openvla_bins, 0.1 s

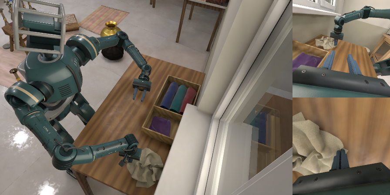R -89 347 1132, -7 65 76, -97 -21 9, 2. L -48 6 1220, -23 86 -44, -97 -21 10, 40. Base. Camera 1102, 6 -65 -76

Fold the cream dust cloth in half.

128 127 126 128 128 128 7 128 128 128 128 128 128 92 128 128 128
